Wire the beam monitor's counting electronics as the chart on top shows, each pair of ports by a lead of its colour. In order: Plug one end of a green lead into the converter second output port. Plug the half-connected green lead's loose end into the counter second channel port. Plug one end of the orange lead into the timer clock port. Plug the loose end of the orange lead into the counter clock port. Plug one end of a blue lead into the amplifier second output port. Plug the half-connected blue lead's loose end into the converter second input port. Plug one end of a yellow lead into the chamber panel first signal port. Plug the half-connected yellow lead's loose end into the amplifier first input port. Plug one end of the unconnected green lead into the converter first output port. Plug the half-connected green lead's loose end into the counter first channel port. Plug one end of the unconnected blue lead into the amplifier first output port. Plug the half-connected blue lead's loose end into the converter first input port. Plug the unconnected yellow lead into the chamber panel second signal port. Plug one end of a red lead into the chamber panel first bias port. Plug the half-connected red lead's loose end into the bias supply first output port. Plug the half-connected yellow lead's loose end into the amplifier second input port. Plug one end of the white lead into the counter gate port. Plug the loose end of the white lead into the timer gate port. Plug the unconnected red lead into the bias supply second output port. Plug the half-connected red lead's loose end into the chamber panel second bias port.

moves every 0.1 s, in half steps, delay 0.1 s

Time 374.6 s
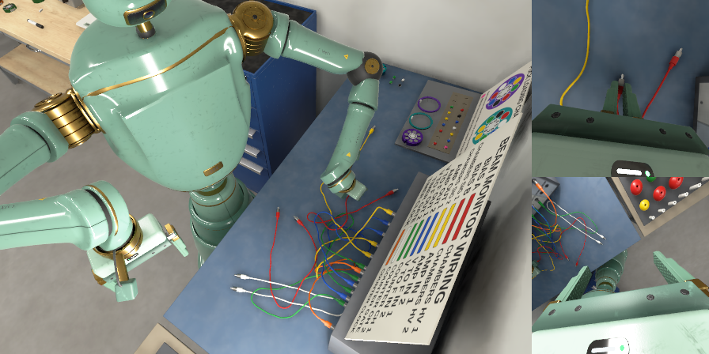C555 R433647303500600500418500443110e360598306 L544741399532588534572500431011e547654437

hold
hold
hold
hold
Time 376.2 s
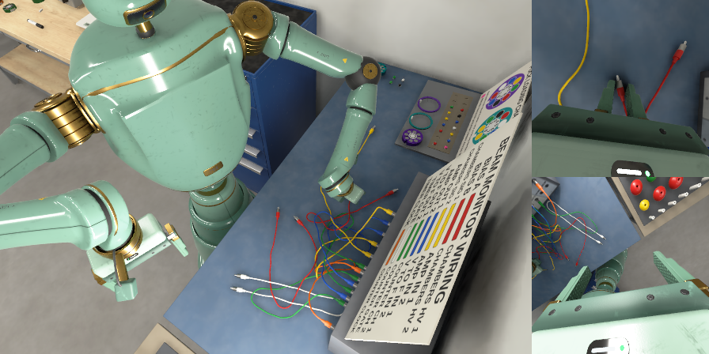C555 R433647304500600500418500443110e360598306 L543743397533588534572500431022e546655434

hold
hold
hold
hold
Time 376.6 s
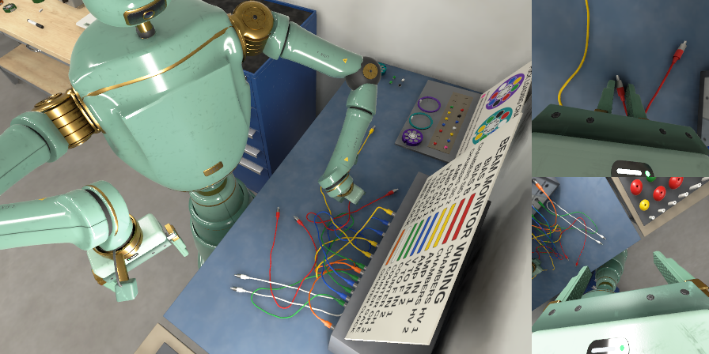C555 R433647303500600500418500443110e360598306 L543743397532588534572500431022e546655434

L499500502500500500490
L499500502500500500490
L501500503500500500494
L502500501500500500494
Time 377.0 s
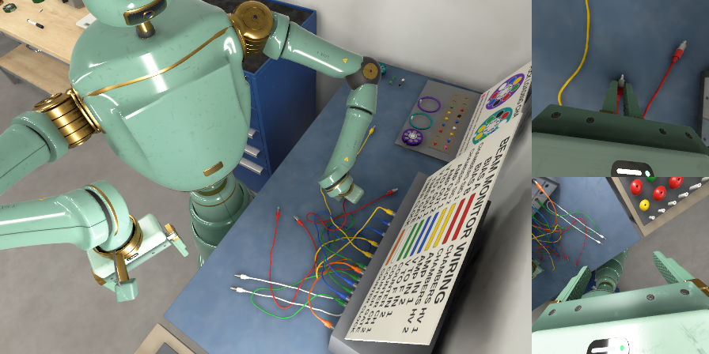C555 R433647303500600500418500443110e360598306 L543743397532588534572500431012e546655435

L500500500500500500494
hold
hold
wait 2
L500474500500502500500
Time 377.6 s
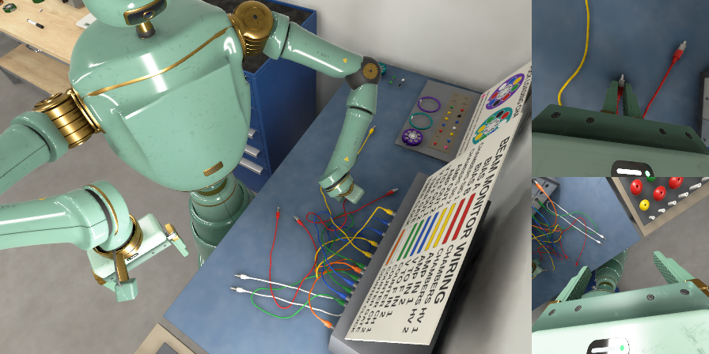C555 R433647303500600500418500443110e360598306 L543743397532588534572500431011e546655435

L500448500500504500500
L500426500500506500500
L501416498500508500500
L501414487500516500500
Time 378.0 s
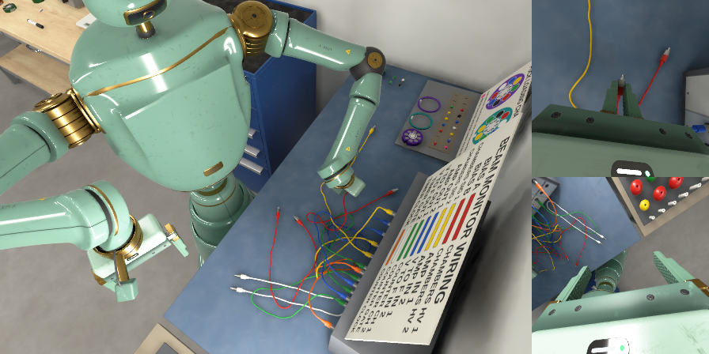C555 R433647303500600500418500443110e360598306 L543728397534589531569499427011e550648438

L501418474502526501500
L501434465503534499500
L502448459503536499500
L502458454500538500500
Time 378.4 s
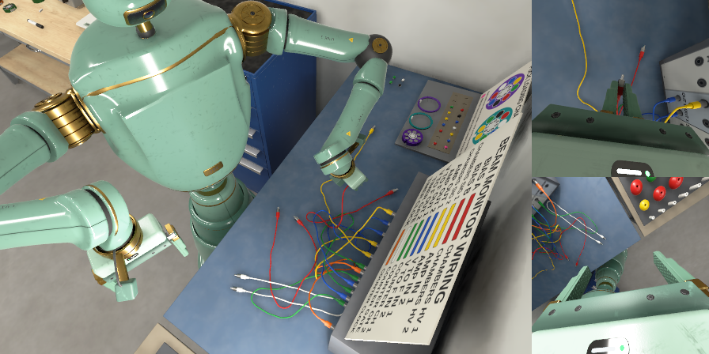C555 R433647303500600500418500443110e360598306 L543714390540588523550500413011e552641437

L502464453500538500500
L502470454500538500500
L502474454500538500500
L502478454498538499500
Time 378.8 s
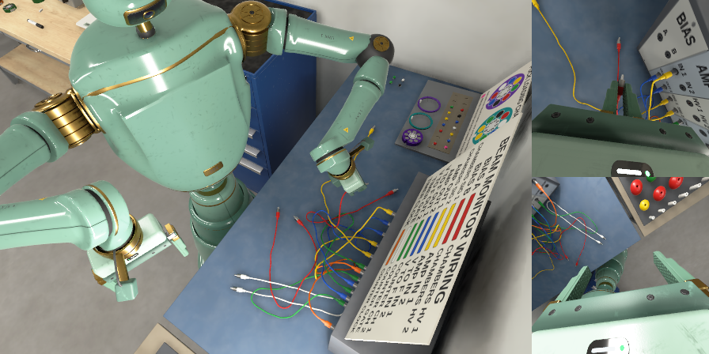C555 R433647303500600500418500443110e360598306 L544707379545589511523500403011e552640434

L500482453498540499500
L499488455500540500500
L501494456500538500500
L501498456498538499500
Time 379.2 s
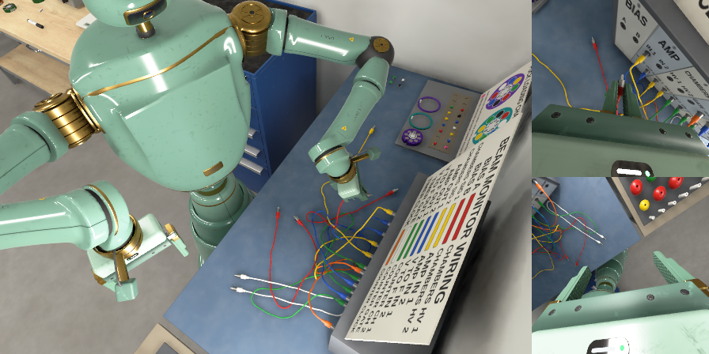C555 R433647303500600500418500443110e360598306 L544704371547588499497501400011e551640433

L500500453497538501500
L499504455499538502500
L498508457500538500500
L501514456498540499500
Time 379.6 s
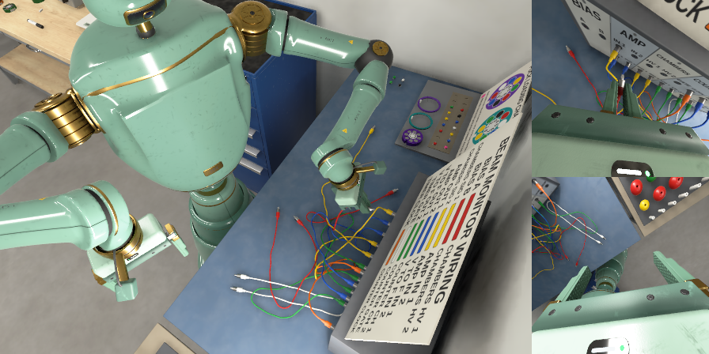C555 R433647303500600500418500443110e360598306 L544705360544589485466500406011e550642431

L505520456498538499500
L513532464497530501500
L515542472497520501500
L512530484498512499500
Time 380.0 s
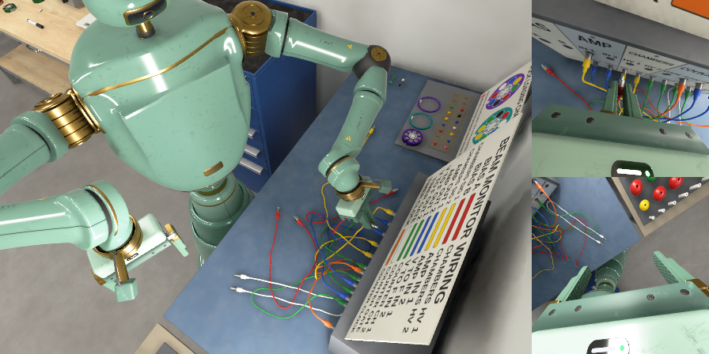C555 R433647303500600500418500443110e360598306 L547712351539589475446500416011e549646430

L504514495
L502504501
hold
hold
hold
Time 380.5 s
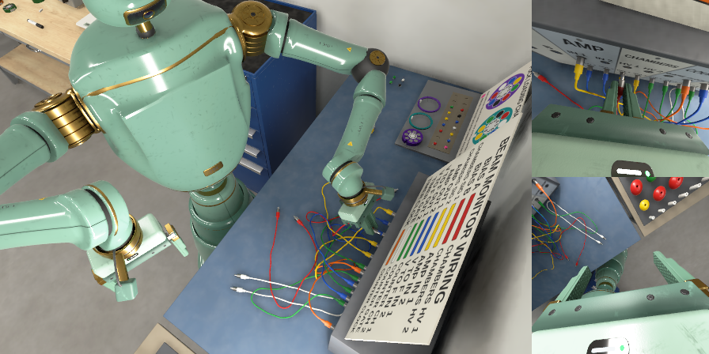C555 R433647303500600500418500443110e360598306 L548714350539588473444500417011e549647430

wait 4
L502498492
L505498485500498500500
L507498486
L506498492
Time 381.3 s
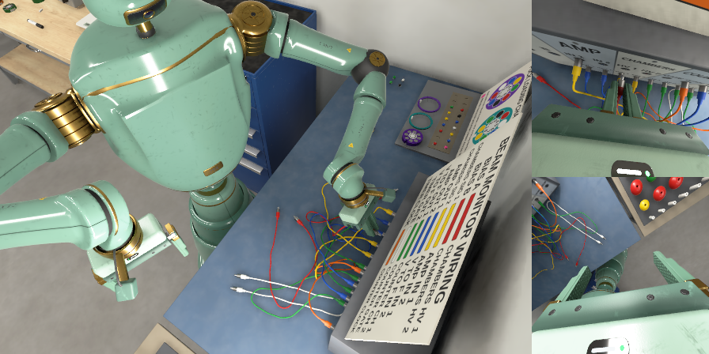C555 R433647303500600500418500443110e360598306 L548714348539588474445500417011e548647428

L509498495
L510498493
L510498493
L512500493
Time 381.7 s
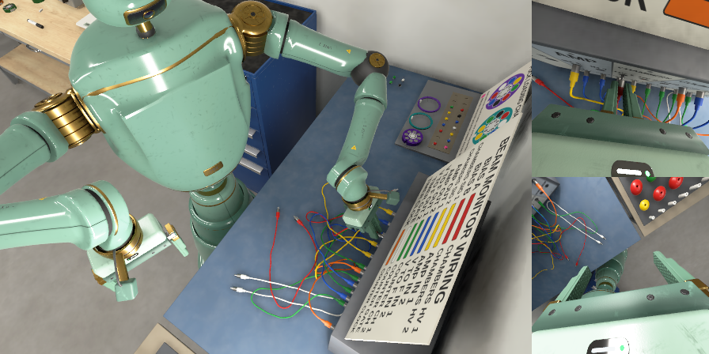C555 R433647304500600500418500443110e360598306 L550714347539588474445500417011e548647428

L515500492
L516500490
L518500491
hold
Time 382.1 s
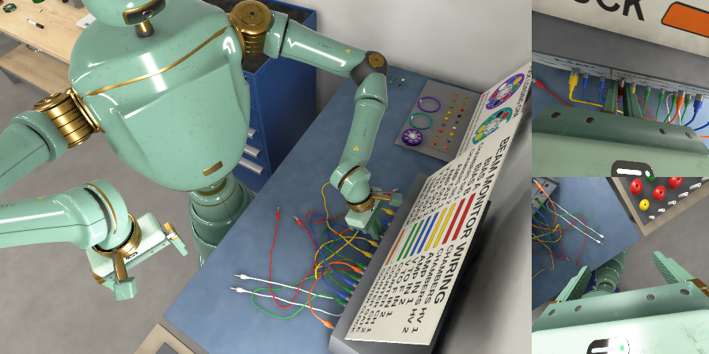C555 R433647304500600500418500443110e360598306 L551714346538589474445500417011e548646427

L511500494499500497500
hold
hold
L506500496
L501500498499500497517
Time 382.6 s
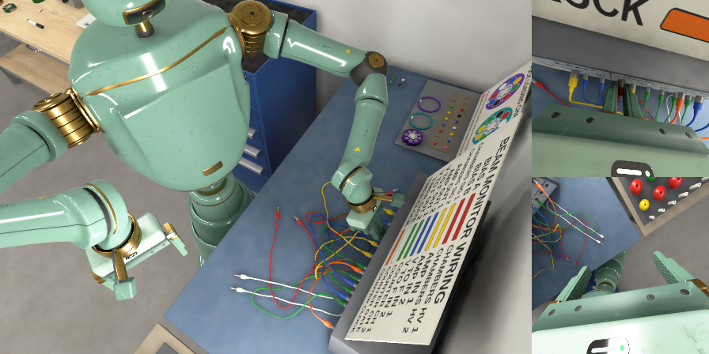C555 R432647304500600500418500443110e360598306 L551714346538589475445500417011e548646427

L500500500
hold
hold
L496494503
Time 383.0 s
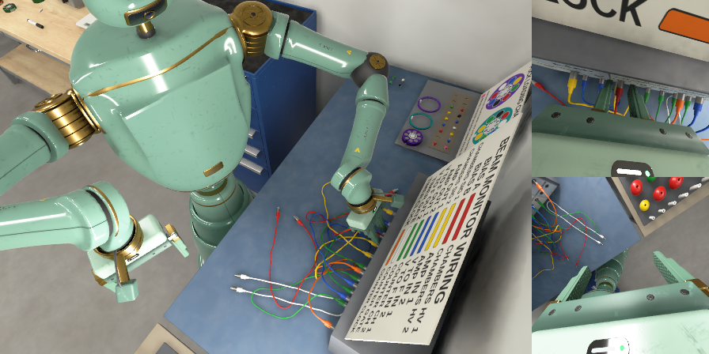C555 R433647303500600500418500443110e360598306 L552714346539589474445500417028e548647427

L489476508500496500500
L485456517500492500500
L490450535500482500500
L501454554500472500500
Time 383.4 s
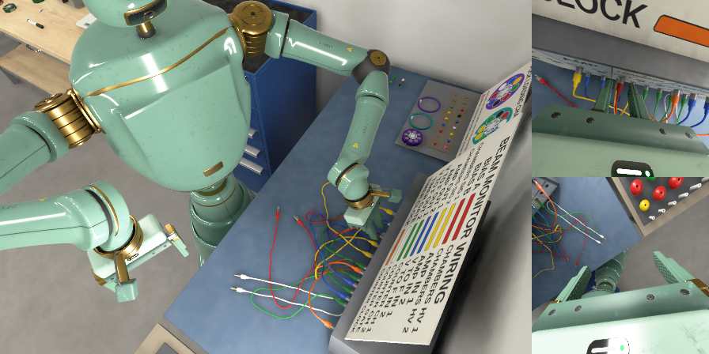C555 R433647303500600500418500443110e360598306 L550709348540588475447500415028e549645428

L514472564500464500500
L526488567500460500472
L532502568501460498500
L532512568501462498500
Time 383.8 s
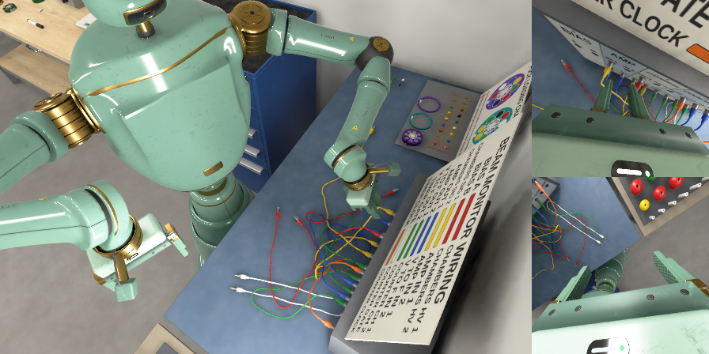C555 R433647303500600500418500443110e360598306 L553703362545588486473499404028e552640437

L531522570502462501500
L530532567502462501500
L530542567501460498500e502502525
L530550567501462498500
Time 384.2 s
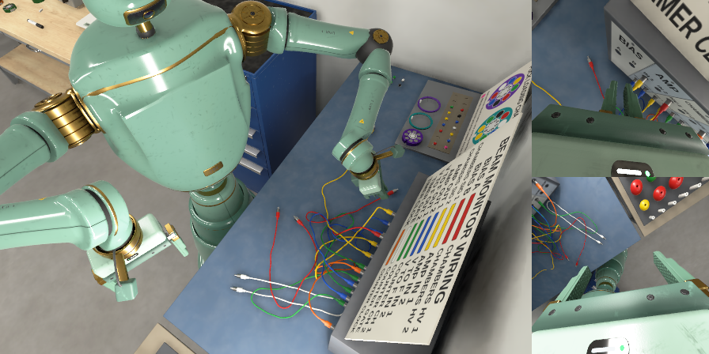C555 R433647303500600500418500443110e360598306 L559709377547588501501500400000e552641443

L531556565501462498500
L527564561500464500500
L524568549500472500500
L520572534501482498500
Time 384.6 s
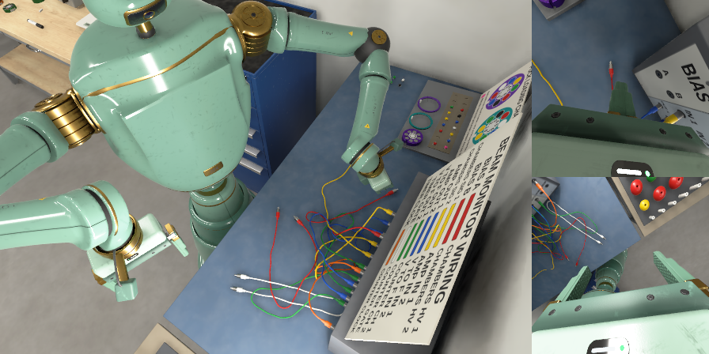C555 R433647303500600500418500443110e360598306 L566722390546588514529500404000e551645447

L512568517501490498500
L508562506500494500528
L505538503
L501518503
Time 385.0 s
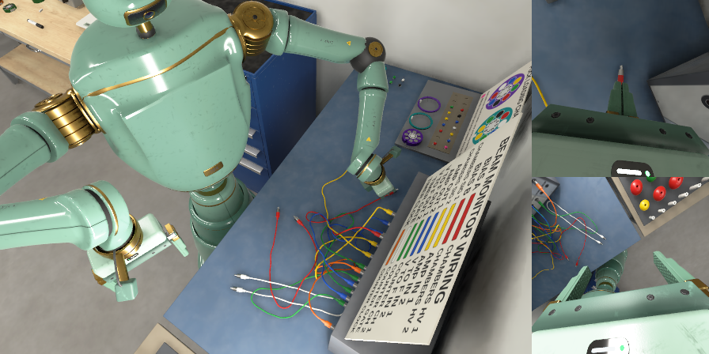C555 R433647303500600500418500443110e360598306 L569736394545588518536501407028e549651444

hold
L500500500
hold
hold
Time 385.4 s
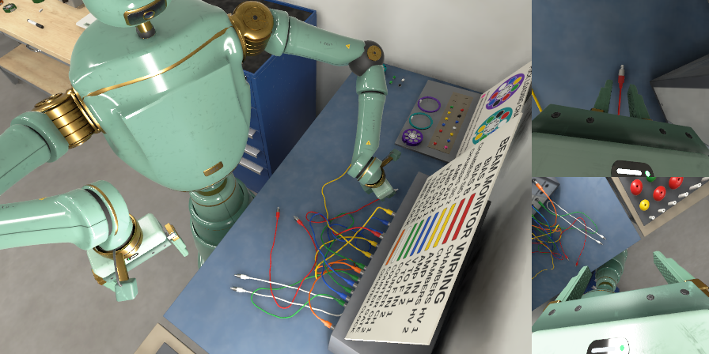C555 R433647303500600500418500443110e360598306 L569737394545588518536501407028e549651444

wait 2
L499500502500502500500
L502502501500506500500
L505504503500510500500
L507506503499512502500
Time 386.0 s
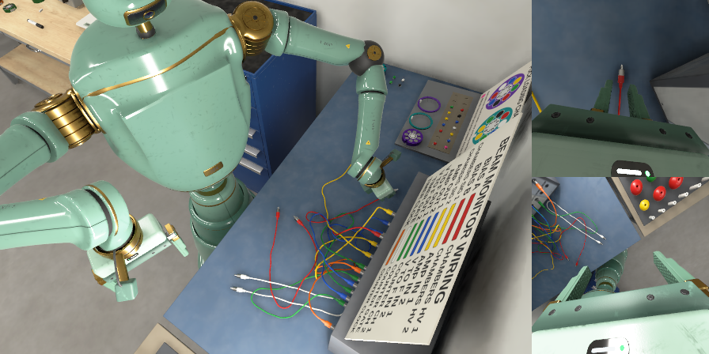C555 R433647303500600500418500443110e360598306 L569738394545588516533500406028e549651445

L507506503499512502500
L507506503499512502500
L505506503500510500500
L505506503500508500500
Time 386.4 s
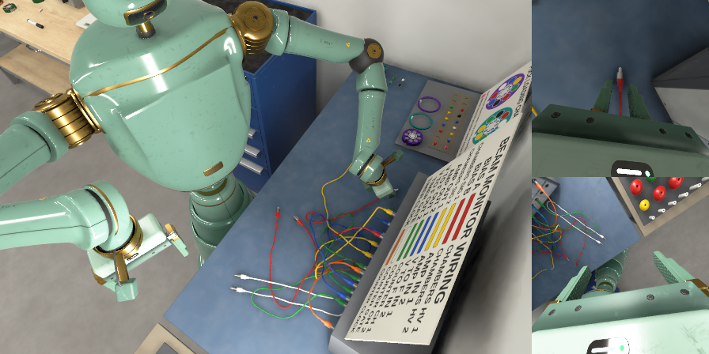C555 R433647303500600500418500443110e360598306 L571739394545588512525500403028e549651447

L508506502
L508506502
L508504502
L507504503
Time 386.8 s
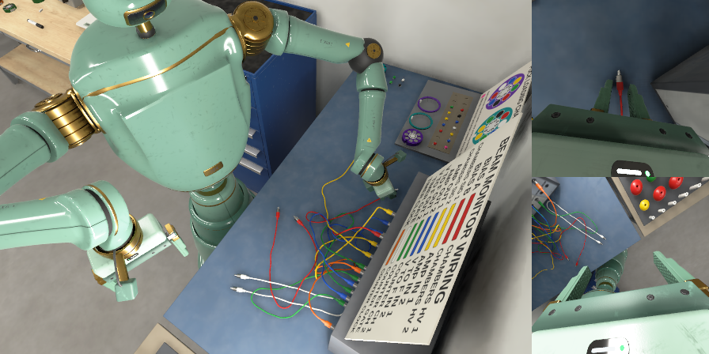C555 R433647303500600500418500443110e360598306 L573741395546588511522501402028e549651447

L505506503
L504508502
L502508501
L500508500
